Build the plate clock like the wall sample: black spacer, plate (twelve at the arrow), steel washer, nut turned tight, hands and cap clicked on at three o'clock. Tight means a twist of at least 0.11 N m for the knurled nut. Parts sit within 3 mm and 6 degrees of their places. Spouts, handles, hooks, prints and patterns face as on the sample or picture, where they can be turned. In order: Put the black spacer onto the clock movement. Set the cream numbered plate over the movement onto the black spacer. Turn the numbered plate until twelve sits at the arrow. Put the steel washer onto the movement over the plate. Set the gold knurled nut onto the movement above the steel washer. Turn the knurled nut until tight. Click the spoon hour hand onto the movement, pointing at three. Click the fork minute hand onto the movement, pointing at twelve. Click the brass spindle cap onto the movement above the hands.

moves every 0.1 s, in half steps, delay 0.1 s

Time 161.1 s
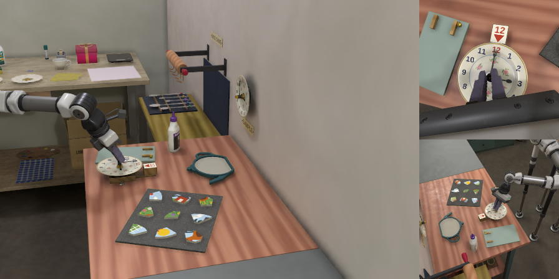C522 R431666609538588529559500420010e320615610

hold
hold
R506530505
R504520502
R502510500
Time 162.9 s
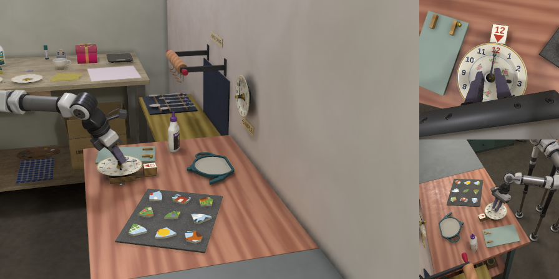C522 R431666609538588528560500420021e320614610

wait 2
R502490504500504502500
R505482509502510504500
R509480515503520510500
R512488517503530514500
R516492522503536514500
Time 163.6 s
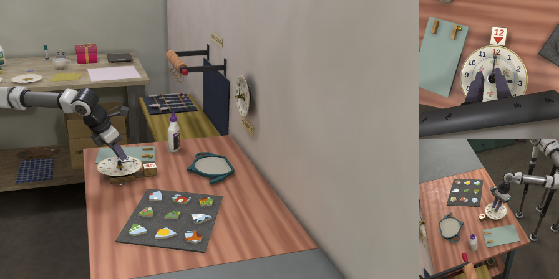C522 R433663611536590526552504414021e322609613

R516494524503536514500
R516496524503536514500
R516500524503536512500
R516500524501538512500
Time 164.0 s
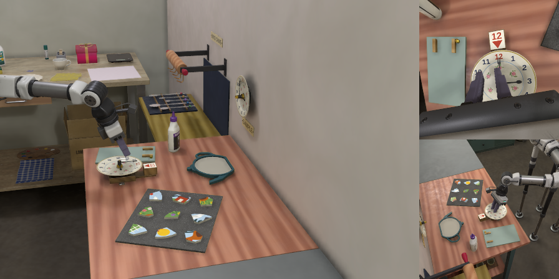C522 R436662616532593519528510404021e327602616

R516500524501538512500
R516500524501538512500
R516502524501536510500
R516502524501536508500
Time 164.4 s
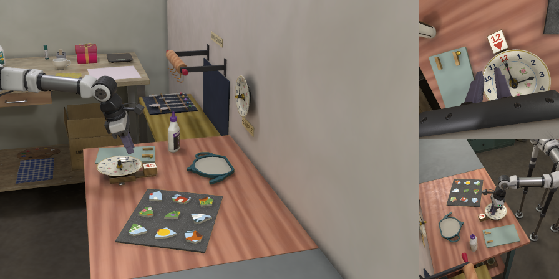C522 R439662620528595512504512401021e331598617

R516502524501538508500
R516504524499538508500
R516504524499538508500
R516504524499538508500
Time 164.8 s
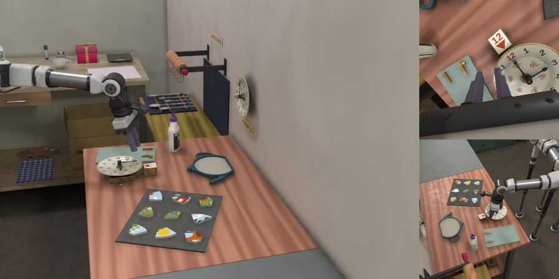C522 R442663626523597505474511404021e338596619

R516504524499538508500
R516506524497538506500
R516506524498540504500
R514508523498540504500
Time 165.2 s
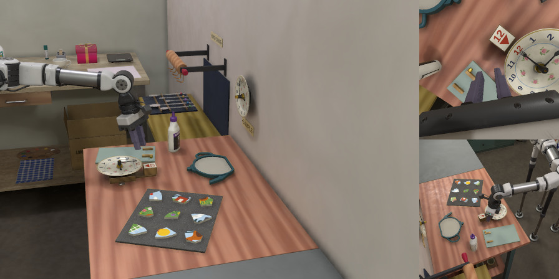C522 R445664631519598498449508414021e345596619

R514508521498538504500
R514510521496538504500
R514510523496538504500
R516512522496540502500
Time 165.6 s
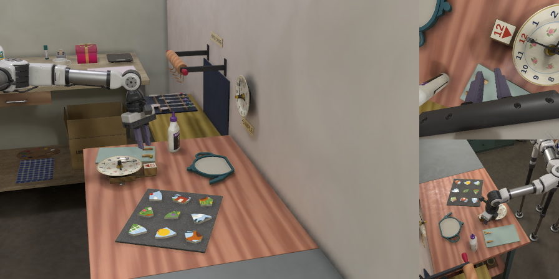C522 R448665635514599490428504431021e353597619

R514514521496538500500
R512516519496538500500
R510518517494538499500
R509520511496532500500
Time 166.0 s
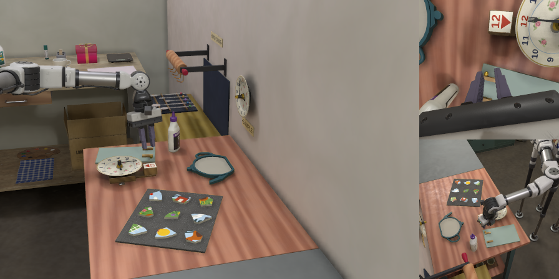C522 R451668639510598484412501453021e361599618

R503518506496524500500
R502510502
R500502502500504500500
hold
